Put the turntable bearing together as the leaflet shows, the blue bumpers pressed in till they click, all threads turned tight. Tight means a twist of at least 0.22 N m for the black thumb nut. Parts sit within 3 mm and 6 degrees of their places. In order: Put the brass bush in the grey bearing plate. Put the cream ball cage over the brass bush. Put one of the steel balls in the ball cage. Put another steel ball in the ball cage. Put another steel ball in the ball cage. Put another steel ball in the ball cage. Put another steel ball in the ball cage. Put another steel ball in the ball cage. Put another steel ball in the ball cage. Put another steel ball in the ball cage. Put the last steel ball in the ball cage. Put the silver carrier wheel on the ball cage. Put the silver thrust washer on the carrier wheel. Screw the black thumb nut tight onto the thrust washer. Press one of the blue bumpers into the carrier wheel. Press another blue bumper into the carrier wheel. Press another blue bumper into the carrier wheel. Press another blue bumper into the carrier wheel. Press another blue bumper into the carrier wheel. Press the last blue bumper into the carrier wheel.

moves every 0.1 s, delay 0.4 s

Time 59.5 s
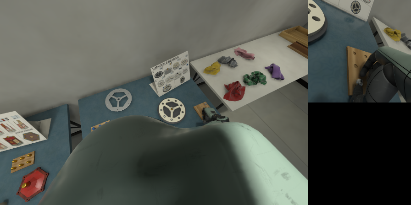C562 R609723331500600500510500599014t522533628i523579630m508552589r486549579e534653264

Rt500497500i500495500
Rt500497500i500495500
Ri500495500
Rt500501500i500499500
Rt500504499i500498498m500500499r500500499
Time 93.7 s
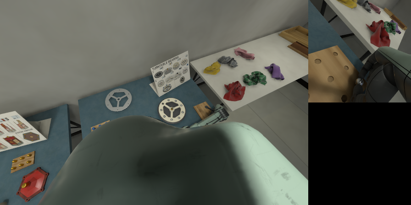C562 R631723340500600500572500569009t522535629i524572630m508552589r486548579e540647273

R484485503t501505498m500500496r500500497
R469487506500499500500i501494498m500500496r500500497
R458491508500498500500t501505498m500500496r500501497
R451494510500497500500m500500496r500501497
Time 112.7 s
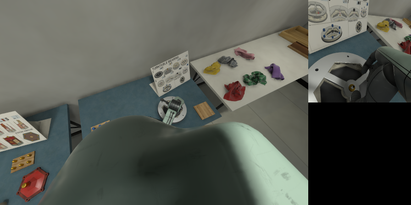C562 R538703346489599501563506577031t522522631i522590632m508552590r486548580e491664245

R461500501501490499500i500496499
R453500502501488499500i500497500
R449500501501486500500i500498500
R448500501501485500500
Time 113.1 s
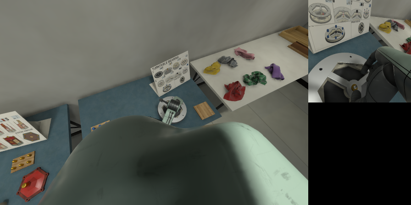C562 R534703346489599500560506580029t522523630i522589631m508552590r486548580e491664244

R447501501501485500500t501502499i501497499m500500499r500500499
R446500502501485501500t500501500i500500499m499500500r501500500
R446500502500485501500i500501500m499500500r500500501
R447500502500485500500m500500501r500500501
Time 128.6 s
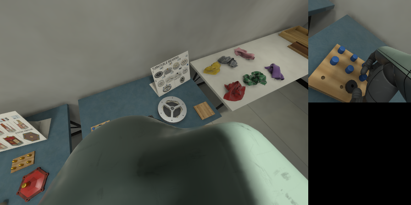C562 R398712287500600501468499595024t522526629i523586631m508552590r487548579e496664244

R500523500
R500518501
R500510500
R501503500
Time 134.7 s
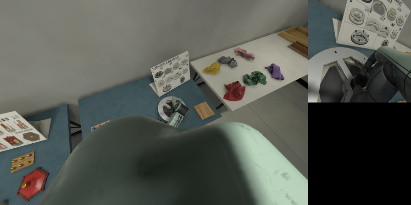C562 R538710346498600500510500599014t523533629i523578631m508554576r487552568e492664246

R500504500
R500500500
hold
hold
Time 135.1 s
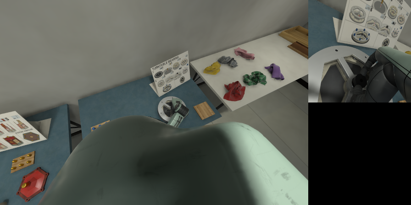C562 R539712346498600500510500599014t523533629i523578630m508554576r487552568e492664246

hold
hold
hold
R499501500500508500500
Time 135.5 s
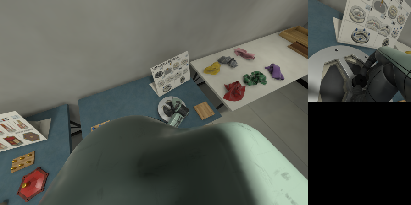C562 R539712346498600500511500599014t523533629i524578630m508554576r487552568e492664246

R499501500500515500500
R499501500500518500500
R499501499500518500500
R500501499500518500500
R500501499500518500500
R499501499500518499500
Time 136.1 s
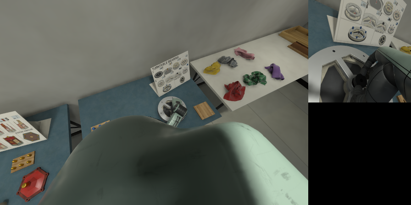C562 R539712346497600500522501598014t522533629i524578630m508554576r487552568e491664245

R499501499500518499500
R499501499500518500500
R499501500500517500500
R499501500500510500500
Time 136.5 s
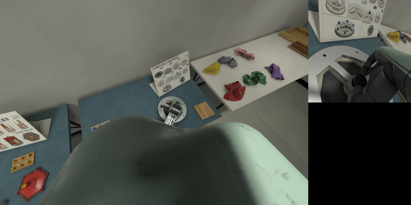C562 R539712346497600501548501588014t522533629i524578630m508554576r487552568e489664241

hold
hold
R499500501498500499500t501504499i500494498
R498500502498500498500t500501499i500498499
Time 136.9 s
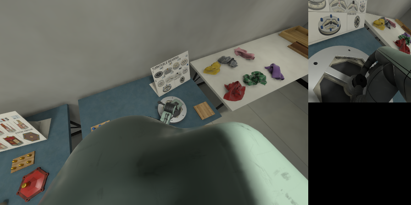C562 R538712346498600502570500571014t522533629i524578630m508554576r487552568e489664241

Rt500499500i501500500
R498501502i501500500
R498501502i500501500
R497500502t501499500
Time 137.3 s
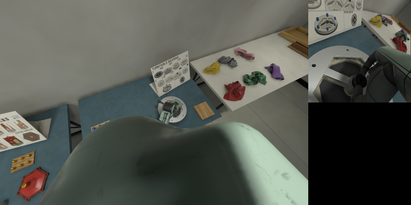C562 R538712346498600501572501569014t522533629i524578630m508554576r487552568e490664242

R494500503t501496500i500503499
R491500503t501492500i499507499m500499504r500498503
R488500499499499500500t500494500i498508499m500498508r500499506
R489499495500498500500t500498500i499505500m500498509r500499506
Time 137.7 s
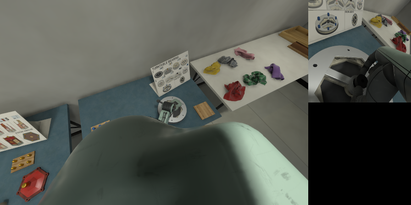C562 R538712346500600500572500570016t521531629i524580631m508554576r487552568e490664242

R499500494500498500500i499501500m500500507r500499507
R508500495500498500500m500501506r500498505
R512500493500498500500i500498500r500498505
R512500490500498500500
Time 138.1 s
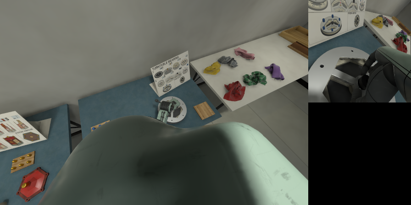C562 R534712347500600499571501570026t522525629i523586630m508552580r487550571e490664241

R509500486500498500500i500497500
R507500488500498500500
R514501503500498500500i500496500
R520501519500498500500
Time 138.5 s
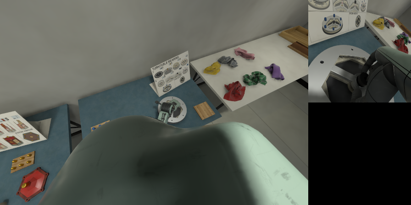C562 R536712344500600500569500573026t522525629i522589630m508552589r487549578e489664239

R509500518500498500500i500499500
R494500509500498500500i500501500
R487499507t502502499
R487500511500498500500t505502499
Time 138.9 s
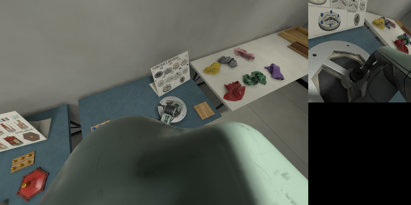C562 R541712343500600500566500575025t522525629i522587631m508553589r487548580e489664240

R490500516
R493500514500498500500t503502499
R488500496
R483499478501498500500
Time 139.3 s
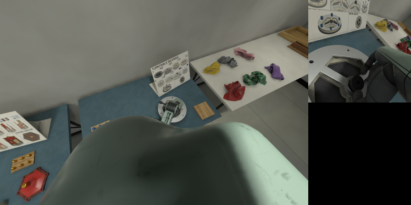C562 R540712347499600500564501577026t519524629i522586631m508553589r487548580e490664244

R492499479501497500500t499500500
R506500491500498500500
R513501495499498500500
R514501492
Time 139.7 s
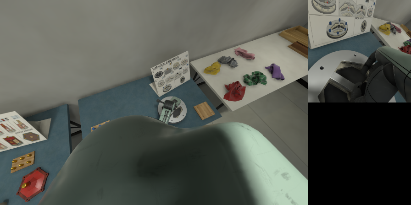C562 R535712349500600499562501579025t524526629i522587631m508553589r487548580e490664243

R511500488500498500500i499498499
R508500489500498500500i499497499
R513500505500498500500
R518501522500498500500
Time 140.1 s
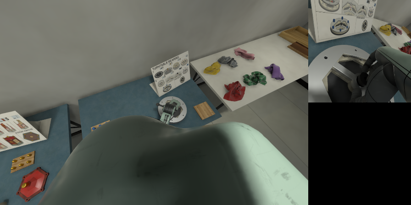C562 R536712344500600500558500581026t523526629i523589631m508553589r487548580e489664238

R508500519500498500500i500499499
R493500507500498500500i500501500
R485499506501498500500
R484500509500498500500
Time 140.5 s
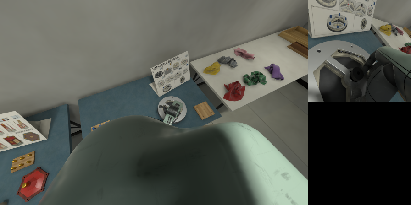C562 R541712343500600500555500583025t523526629i522587630m508553589r487548580e489664240

R488500514500498500500t504501499
R491500513
R489500494500498500500
R486499476
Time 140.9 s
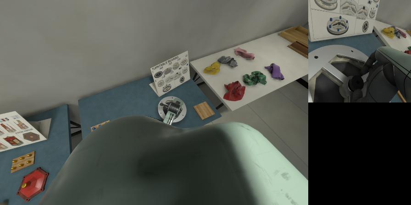C562 R540712348499600500552501585026t519525629i522587630m508553589r487548580e490664244

R495499479500498500500t499500500
R507500492500498500500
R514501497500498500500
R515501494500498500500
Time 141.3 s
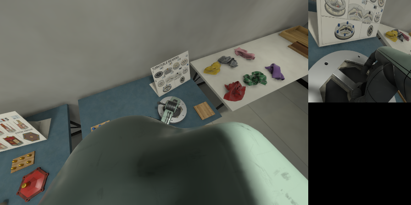C563 R535712349500600499550501587025t523526628i522587630m508553589r487548580e490664242

R512500490500498500500i500497500
R509500490500498500500
R512500507500498500500i500496499
R515501524500498500500
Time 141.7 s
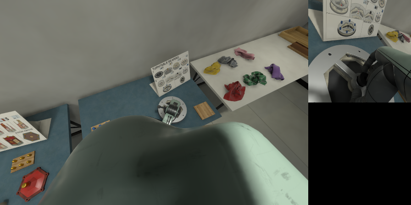C562 R537712344500600500547500588026t523526628i522589631m508553589r487548580e489664238

R505501520499498500500i500499499
R491500506499498500500i500501500
R484499504501498500500
R483500507501498500500
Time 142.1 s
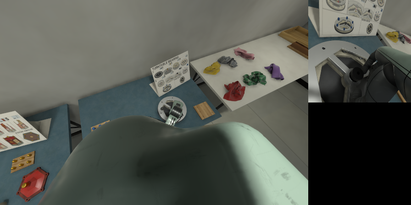C562 R542712344500600500543500590025t523526628i522587631m508553589r487548580e489664241

R486500512t505501500
R491500514500499500500
R496500509t502502499
Rt500502499
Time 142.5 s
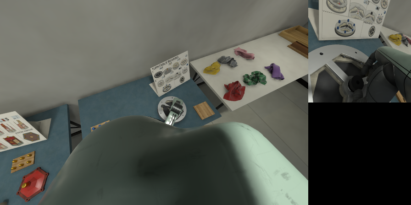C562 R540712348500600499540501592026t519525629i522586630m508553589r487548580e490664245

R499499500t499502499
hold
R499500498500499500500t498501500
R495500484t498501500
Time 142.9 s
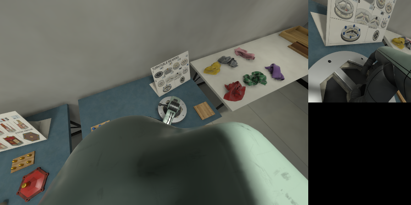C562 R536712352500600499538501592026t524525629i522586630m508553589r487548580e491664245

R491500471500498500500t498501500
R498500478500498500500t499500500
R509500494500498500500t500499500
R515501499499498500500
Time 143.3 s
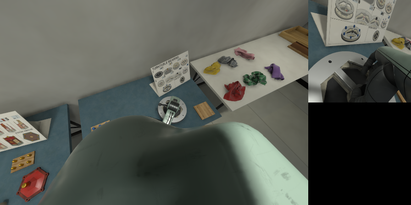C562 R536712352500600500538500593025t524526628i522586630m508553589r487548580e491664245

R516501496499498501500
R513500491500498500500i499498500
R511499492500498500500
R511500509500498500500i500497500
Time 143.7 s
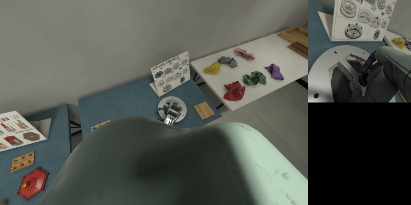C562 R535712344500600500535500594025t522526629i523588631m508553589r487548580e489664240

R511501526500498500500i500497499
R502501521500498500500i500499500
R491500506500498500500i500501500
R484499501500498500500i500501500
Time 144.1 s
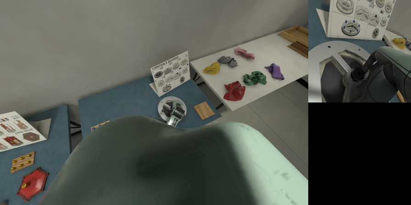C562 R541712342499600500532500595026t522526629i522589631m508553589r487548580e488664241

R482500504500498500500t504501500
R484500510500498500500
R488500510500498500500t503502499
R491500491500498500500
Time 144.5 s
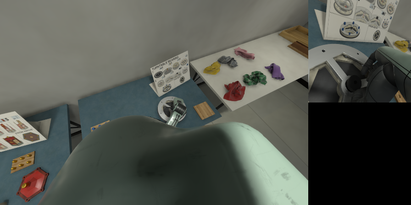C562 R541712348499600499528501596026t519525629i522586630m508553589r487548580e491664246

R493499473500498500500t501502499
R501499479501498500500t500501500
R509500495500498500500t499500500
R514501501499498500500
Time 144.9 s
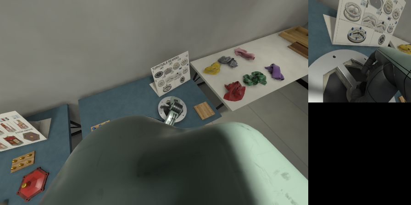C562 R535712351500600499525501597026t523525629i522587630m508553589r487548580e492664245

R516501499500498500500t499499500
R515500493500498500500i499498500
R511499493
R509500511500498500500i500497499
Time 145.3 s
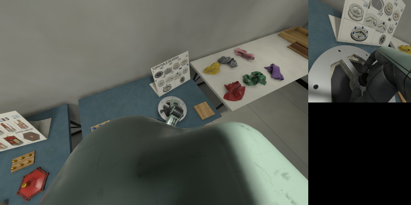C562 R536712344500600500521500598026t523526629i523589631m508553589r487548580e489664241

R507501528i500497499
R499500521500498500500i500499500
R490500504500498500500i500501500
R484499499501498500500
